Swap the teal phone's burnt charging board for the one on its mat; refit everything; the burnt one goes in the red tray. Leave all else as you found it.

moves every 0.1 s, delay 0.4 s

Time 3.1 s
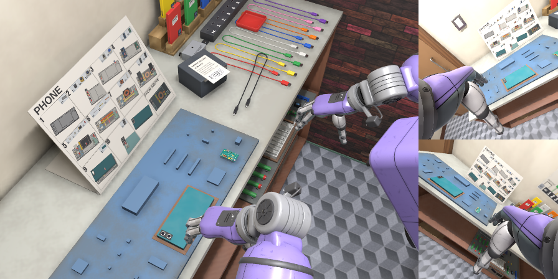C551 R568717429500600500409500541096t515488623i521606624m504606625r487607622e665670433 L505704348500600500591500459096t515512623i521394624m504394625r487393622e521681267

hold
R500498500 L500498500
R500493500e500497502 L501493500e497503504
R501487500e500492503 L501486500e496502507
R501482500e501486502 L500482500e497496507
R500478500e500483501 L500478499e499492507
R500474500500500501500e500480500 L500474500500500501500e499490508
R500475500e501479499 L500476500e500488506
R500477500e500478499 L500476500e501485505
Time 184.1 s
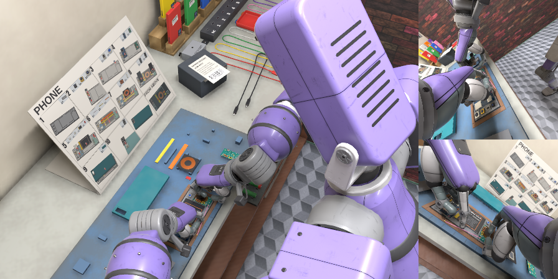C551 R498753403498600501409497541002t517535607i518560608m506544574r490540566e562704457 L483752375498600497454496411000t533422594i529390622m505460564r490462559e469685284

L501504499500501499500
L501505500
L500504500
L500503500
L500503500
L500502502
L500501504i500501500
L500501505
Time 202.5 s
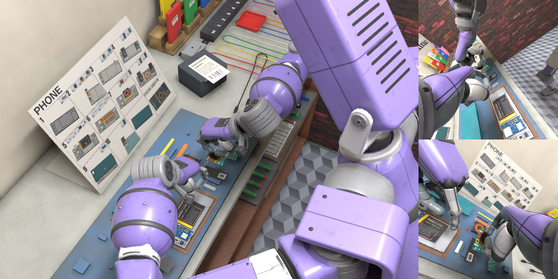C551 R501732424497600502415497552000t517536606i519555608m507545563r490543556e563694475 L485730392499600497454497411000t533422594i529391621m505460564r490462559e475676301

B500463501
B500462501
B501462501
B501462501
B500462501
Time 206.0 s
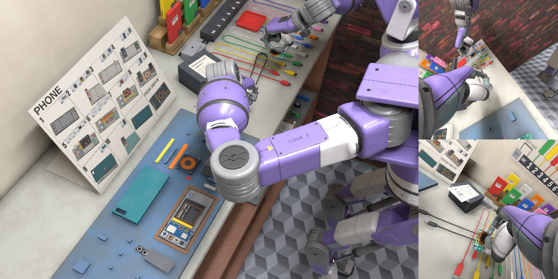C551 R550733529497600502414497551000t518536606i519555608m507545563r490543556e633680558 L520730462499600497455497411000t533422594i529391621m505460564r490462559e511676370

R514500551
R512500552
R508499552
R504499552
R495498552
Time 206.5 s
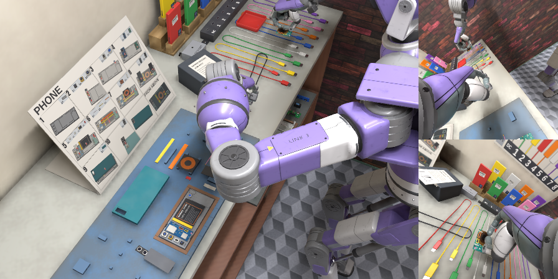C551 R558733557497600501414497551000t518536606i519555608m507545563r490543556e653669555 L520730462499600497455497411000t533422594i529391621m505460564r490462559e512676370

R486498549
R473499540501501500500
R462501531e456516509
R458512524
R461522520
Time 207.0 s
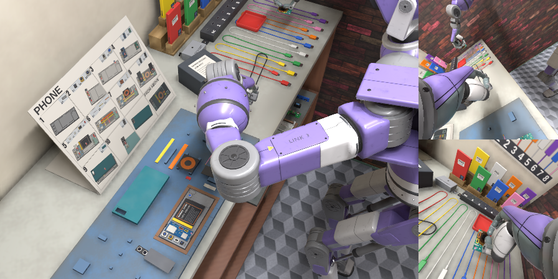C551 R560732586497600501414497551000t518536606i519555608m507545563r490543556e654667555 L521730462499600497455497411000t533422594i529391621m505460564r490462559e512676370

R471530513
R481531508
R490526504
R496517501
R498508500t499505498
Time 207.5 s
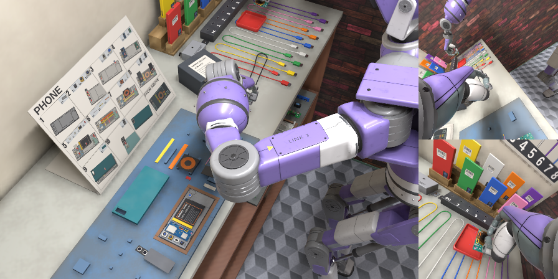C551 R542737600497600501415497552000t518536606i519555608m507545563r490543556e632677558 L520730462499600497455496411000t533422594i529391621m505460564r490462559e512676371

Rt499503499i501497499
Rt499502499m500500501r500500501
Rm500500502r500499502
Rm500500503
Rr500499502
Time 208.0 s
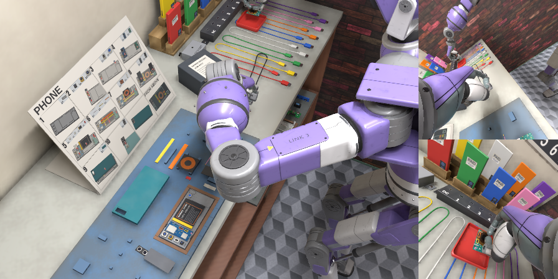C551 R537748603497600502415497552000t518536606i519555608m507545563r490543556e623683557 L520730462499600497455497411000t533422594i529391621m505460564r490462559e512676371

hold
hold
R500511500
R500522500
R499521500
R500514501
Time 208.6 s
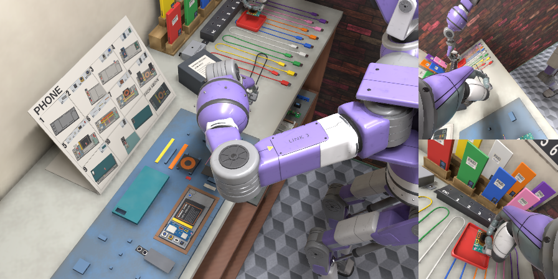C551 R537748603497600502415497552000t517536606i519555608m506545566r490542559e623683557 L520730462499600497455497411000t533422594i529391621m505460564r490462559e512676371

R500510500
R500509499
R500507500
R500506501
R500505500
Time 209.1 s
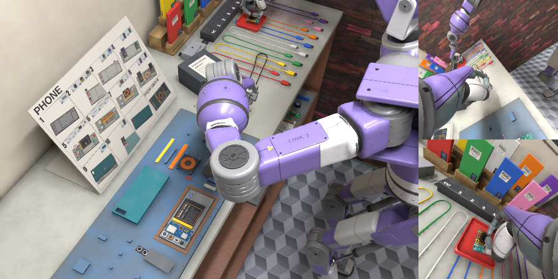C551 R537756603497600502415497552000t517536606i519555608m506545566r490542559e621687556 L520730462499600497455497411000t533422594i529391621m505460564r490462559e512676371

R500503500
Rt501503499m500499501
hold
hold
Rt500502499i500498499
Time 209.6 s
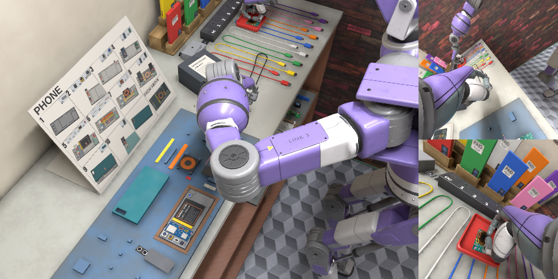C551 R537760603497600502415497552000t517536606i519555608m506545566r490542559e620688555 L520730462499600497455497411000t533422594i529391621m505460564r490462559e512676371

Rt499500500i500499500m500501499
Rt500499500i500501500
Rt500498500i500502500
Rt500497500i500503500
Rt500496500i499507499m500499504r500499503
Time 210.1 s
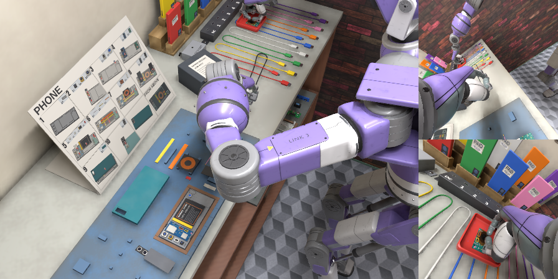C551 R537760603497600502415497552000t517536606i519555608m507544567r490542559e620689555 L520730462499600497455497411000t533422594i529391621m505460564r490462559e512676371

Rt500498500m500499505r500499505
Ri499504500m500500505r500499505
Rm500500504
Ri499501501
Rt501499501
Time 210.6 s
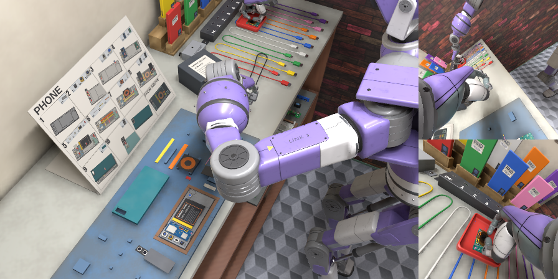C551 R537760603497600502415497552003t517533606i519558608m507544567r490541559e620689555 L520730462499600497455497411000t533422594i529391621m505460564r490462559e512676371

hold
R500500500i500501500
R500498500i500502500
R500495500t500499500
R500492500i500501500
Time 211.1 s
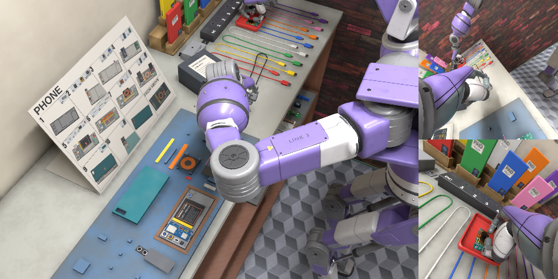C551 R537760603497600502415496552005t517533606i518561608m507544573r490540564e620689555 L520730462499600497455497411000t533422594i529391621m505460564r490462559e512676371

R500485500i500499500r500500501
R501476499m500500501
R504465498r500500501e515481506
R510456495r500500501e521476507
R519453490
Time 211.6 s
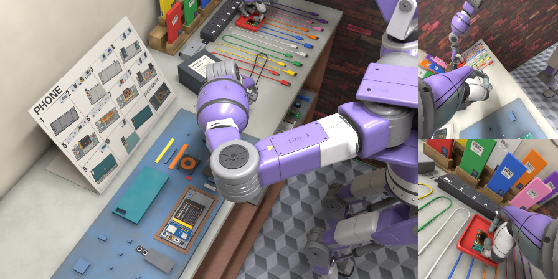C551 R537758603497600502415496552006t518532607i518563608m507544573r490540564e620688555 L520730462499600497455497411000t533422594i529391621m505460564r490462559e512676371

R529461485499500500500
R539475479
R544490474
R542499467
R535502459
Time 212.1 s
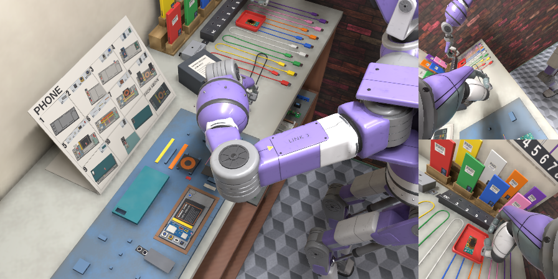C551 R541738601497600502415496552006t518531607i518562608m507544574r490540566e631678558 L520730462499600497455497411000t533422594i529391621m505460564r490462559e512676371

R524502453
R512500449
R504500445
R497499444
R492498445
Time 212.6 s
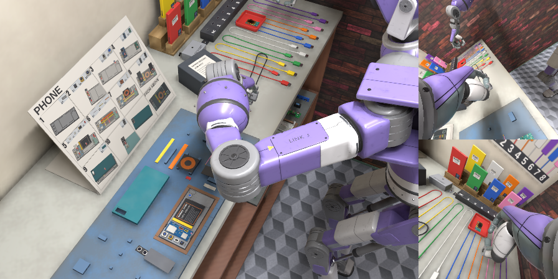C551 R562732585497600502415496552006t518531607i518562608m507544574r490540566e656666554 L521730463499600497455497411000t533422594i529391621m505460564r490462559e512676371

R490498447
R489498451
R488499458
R490500468
R493500479
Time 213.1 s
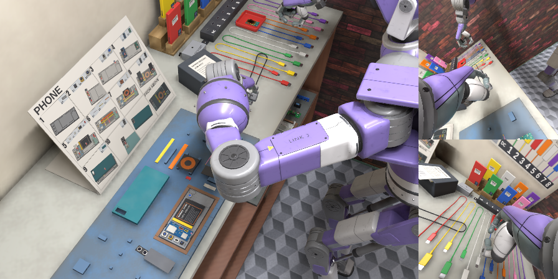C551 R564731558497600502415496552006t518531607i518562608m507544574r490540566e658665553 L520730462499600497455497411000t533422594i529391621m505460564r490462559e512676371

R496500489500500500500e490502503
R498500495e495499502
hold
hold
hold
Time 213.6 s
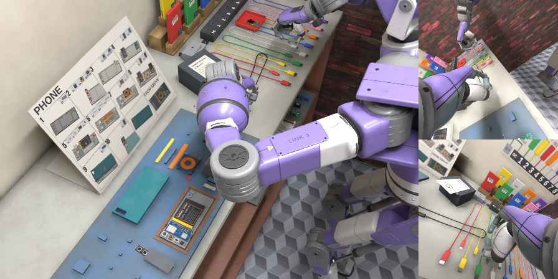C551 R558731535497600502415496552006t518531607i518562608m507544574r490540566e648673556 L520730462499600497455496411000t533422594i529391621m505460564r490462559e512676371

hold
B500503500
B500506500
B500510500
B500513500
B500516499
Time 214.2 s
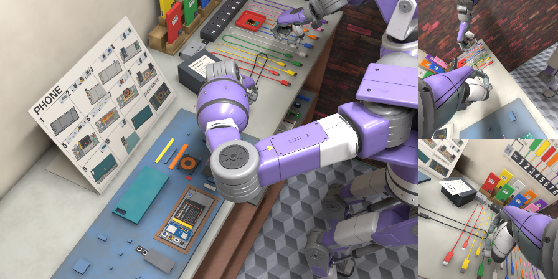C551 R558731534497600502415496552006t518531607i518562608m507544574r490540566e646673557 L520730462499600497455497411000t533422594i529391621m505460564r490462559e511676370

B500519499
B500521499
B500524499
B500526499
B500528500
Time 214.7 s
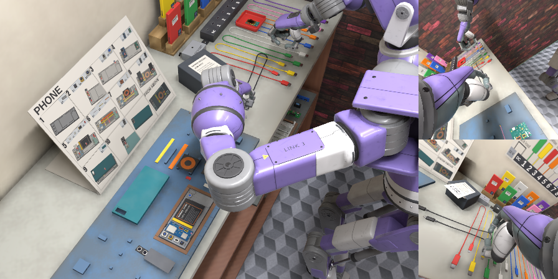C551 R555731529497600502415496552006t518531607i518562608m507544574r490540566e644673551 L518730457499600497455496411000t533422594i529391621m505460564r490462559e509676365

B500531500
B500534499
B500534499
B500535499
B500536499
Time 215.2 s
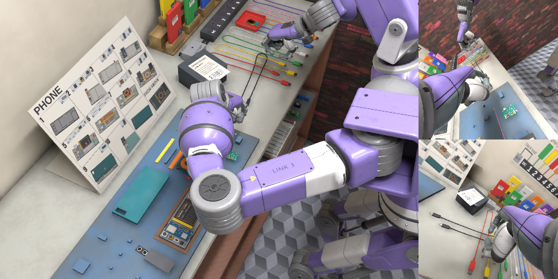C551 R549731517497600502415496553006t518531607i518562608m507544574r490540566e638673539 L512730446499600497454497411000t533422594i529391621m505460564r490462559e503676354

B500537499
B500538499
B500539498
B500538499
B500538499
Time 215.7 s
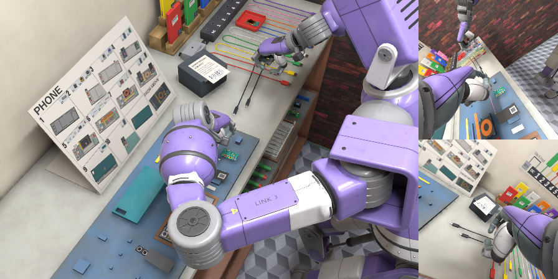C551 R540731498497600502415496553006t518531607i518562608m507544574r490540566e630673522 L502730427499600497454497411000t533422594i529391621m505460564r490462559e493676337

B500538499
B500537499
B500536499
B500535499
B500534499
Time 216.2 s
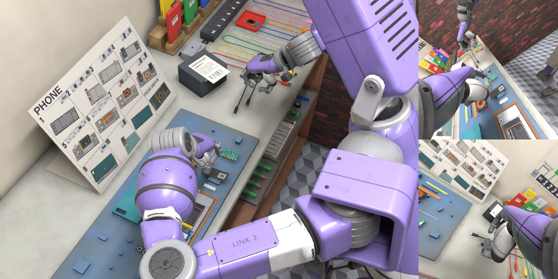C551 R531731479497600502416496553006t518531607i518562608m507544574r490540566e621673503 L493730408499600497454497411000t533422594i529391621m505460564r490462559e484676318

B500531499
B500529499
B500527499
B500525499
B500522499
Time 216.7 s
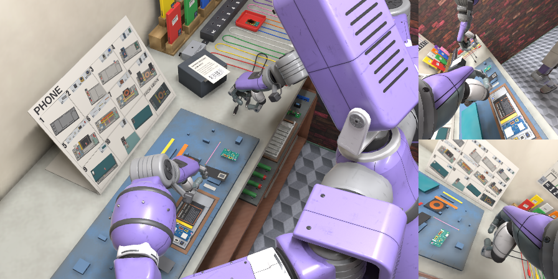C551 R522730462497600502416496554006t518531607i518562608m507544574r490540566e612673485 L484730391499600497453497412000t533422594i529391621m505460564r490462559e474676301

B500519500
B500516500
B500514500
B500510499
B500507499
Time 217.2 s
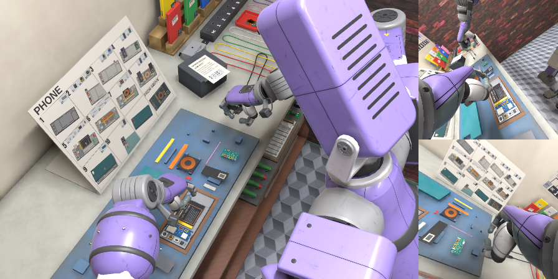C551 R517731451497600502416496554006t518531607i518562608m507544574r490540566e606673472 L478730380499600497453497412000t533422594i529391621m505460564r490462559e467676289

B500504500
hold
hold
hold
R499513500t500501499i500499499
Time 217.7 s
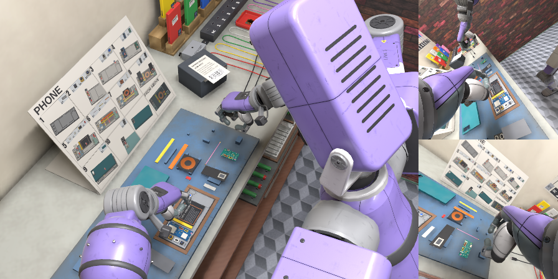C551 R514731445497600502416496554006t518531607i518562608m507544574r490540566e603673466 L475730374499600497453497412000t533422594i529391621m505460564r490462559e464676283

R497527500500499500500t500504498i500496498m500500498r500500498
R495538500t500501500i500499500m499500500r501500500
R495543500500498500500t500503499i500497499m500500499r500500499
R497533500t500499501i500501501m500500502r500500501
R499518499m500500501
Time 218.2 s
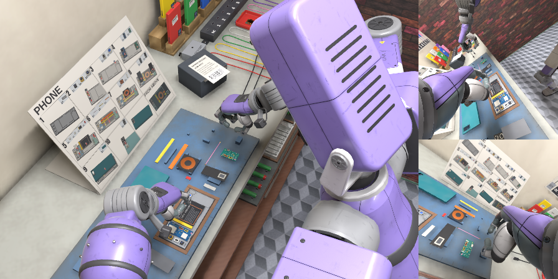C551 R513733445497600502416496554006t518532606i518562608m507544574r490540566e602673466 L475730374499600497453497412000t533422594i529391621m505460564r490462559e464676283

R499508499
hold
hold
hold
hold
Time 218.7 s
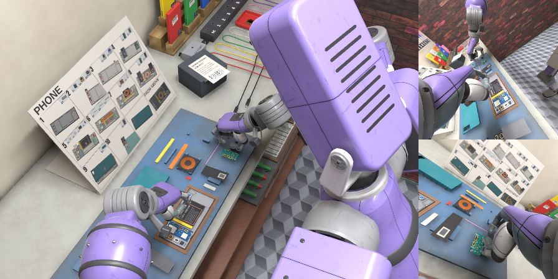C551 R511750445497600502415497552003t518534606i518560607m506543574r490540565e598681466 L475730374499600497453497412000t533422594i529391621m505460564r490462559e464676283

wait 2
R500499500
hold
R500499501
hold
R500500500
R500501500
R500505501
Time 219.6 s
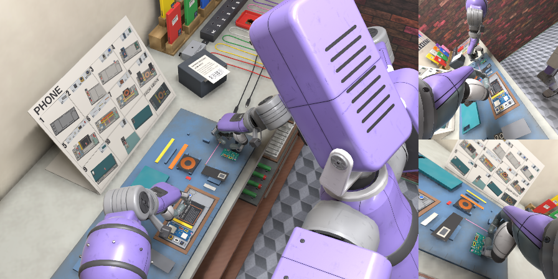C551 R511751445497600502415497552004t518533606i518561608m506543574r490540566e598681466 L475730374499600497453497412000t533422594i529391621m505460564r490462559e464676283

R501510501
R501511501
R500509500
R500507500
R500506500
R500504499
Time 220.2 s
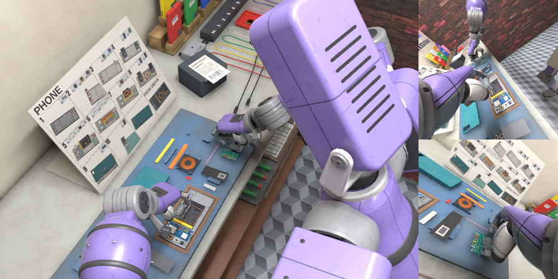C551 R511753445497600502415497552004t518533606i518561608m506543574r490540566e598682465 L475730374499600497453497412000t533422594i529391621m505460564r490462559e464676283

R500502499
R500501500
hold
hold
Rt500505500i500495500
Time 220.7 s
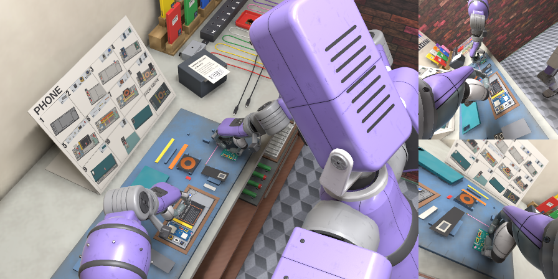C551 R511757445497600502415497552004t518533606i518561608m506543574r490540566e597684465 L475730374499600497453497412000t533422594i529391621m505460564r490462559e464676283

R500500501
hold
Rt500499500i501495500
Rt500496500i501495500
Rt500498499i500499499
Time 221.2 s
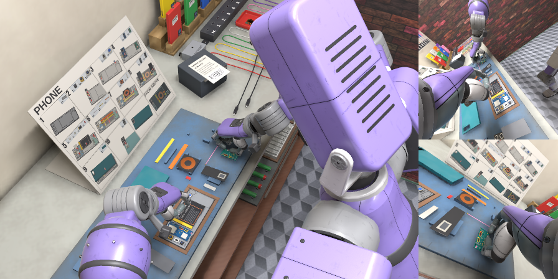C551 R511757445497600502415497552004t518533606i518561608m506543574r490540566e597684465 L475730374499600497453497412000t533422594i529391621m505460564r490462559e464676283

Rt500502498i500499498m500500499r500500499
Rt501507497i501496497m500500497r500500497
Rt501507498i501494498
R500499500m500500497r500500497
R500497500i501494497m500500497r500500497
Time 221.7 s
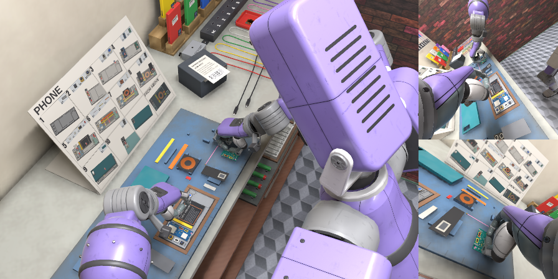C551 R511757445497600502415497552000t518534606i519553608m506543574r490540566e597684465 L475730374499600497453497412000t533422594i529391621m505460564r490462559e464676283

R500495500m500500497
R500493500m500500497r500500497
R500492500
R500491500m500500497r500501497
R499492500
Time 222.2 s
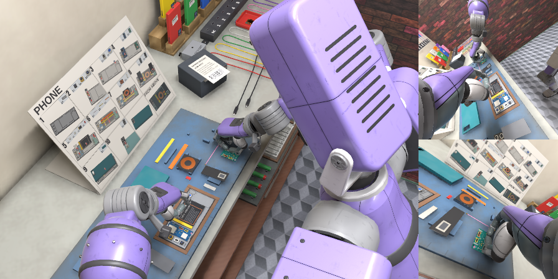C551 R511756445497600502415497552000t518536607i519554608m506544570r490540562e598683465 L475730374499600497453497412000t533422594i529391621m505460564r490462559e464676283

R499494500
Rm500501497r500501498
hold
hold
hold
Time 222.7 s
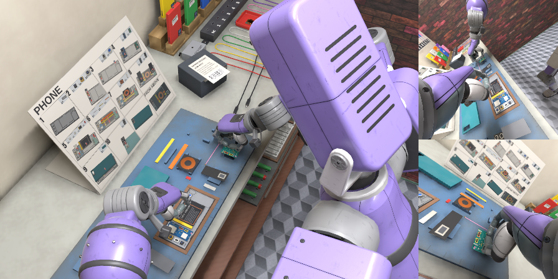C551 R511752445497600502415497552000t518536607i520554608m506544566r490541558e598682465 L475730374499600497453497412000t533422594i529391621m505460564r490462559e464676283

hold
R501501500
hold
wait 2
R493500487
R486500474499500499500e475514500
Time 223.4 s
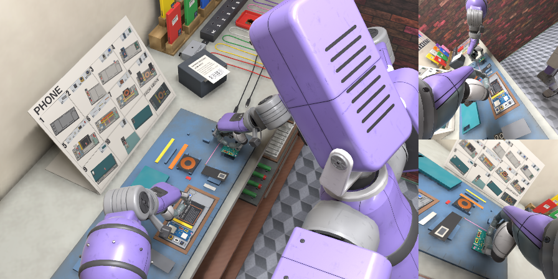C551 R511751445497600502415497552000t518536607i520554608m506545563r490542556e598681465 L475730374499600497453497412000t533422594i529391621m505460564r490462559e464676283

R481500463499501499500e463520499
R477500456499501499500
R476500453499501498500
R476500453499501498500
R479505459499501499500e457523482
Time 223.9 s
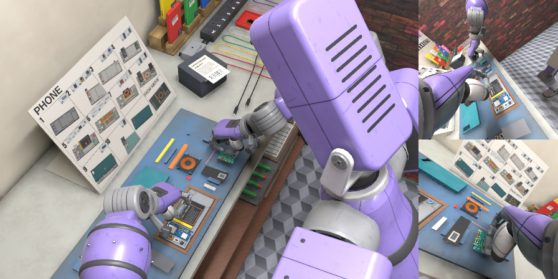C551 R509752440498600501415497552000t518536607i520554608m506545563r490542556e593685465 L475730374499600497453496412000t533422594i529391621m505460564r490462559e464676283

R483509468499501499500e467517483
R488509477e478513487
R494508487
R498504494
hold
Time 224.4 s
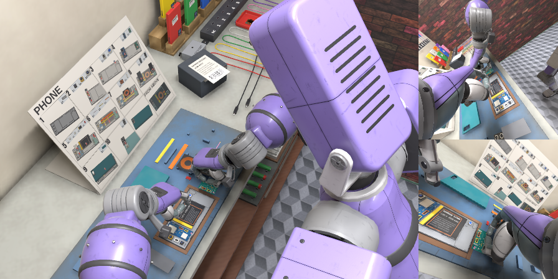C551 R496753416500600499416501554000t518536607i520554608m506545563r490542556e568699459 L475730374499600497453496412000t533422594i529391621m505460564r490462559e464676283

R500501500
hold
hold
hold
R500501501500500501500
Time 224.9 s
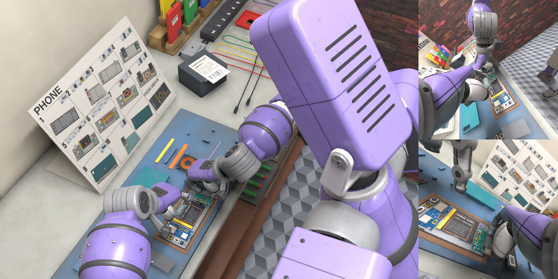C551 R493756408501600498416501554000t518536607i520554608m506545563r490542556e561704455 L475730374499600497453497412000t533422594i529391621m505460564r490462559e464676283

R500503501501499502500
R500503501
R500503500501500500500
hold
R500502500
R500502500
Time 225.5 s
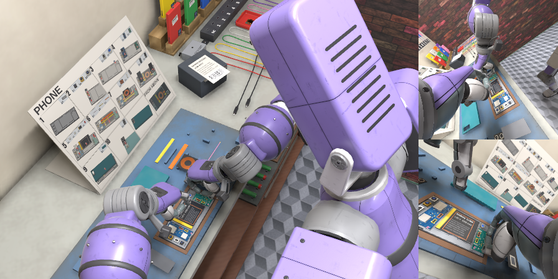C551 R493757409499600499416500554000t518536607i520554608m506545563r490542556e562704455 L475730374499600497453497412000t533422594i529391621m505460564r490462559e464676283

R500502500
hold
hold
hold
R501502500
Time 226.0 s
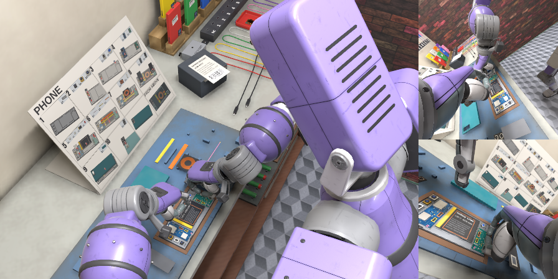C551 R493757409499600500416499554000t518536607i520554608m506545563r490542556e562704454 L475730374499600497453497412000t533422594i529391621m505460564r490462559e464676283

R501502499
hold
hold
R501502500
hold
R500502500
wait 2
R500501500t500505498i500496498r500501500
R500500500t500502499i500498499
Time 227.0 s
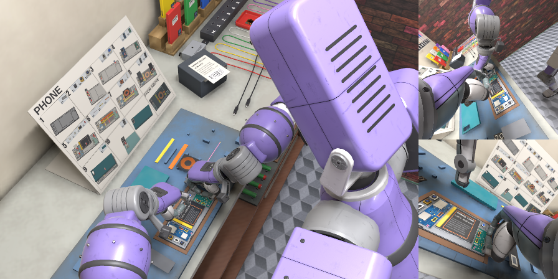C551 R493758409499600500416499554000t518536606i520554608m506545563r490542556e562705454 L475730374499600497453497412000t533422594i529391621m505460564r490462559e464676283

Rt500499500i500501500r500499500
Rt500498500r500499500
R501499500t500497500i500503500
R500497500t500496500i499506500m500499502r500500502 L500501502
R500494500t500498500m500499506r500499505 L503505512
R500491502t499500500m500499508r500500507 L507510524
R503488510t500501500m500499507r500499506 L510514536
R506485520m500500505r500499505 L511517544
R509489533m500500503e525479518 L512518545e497510545
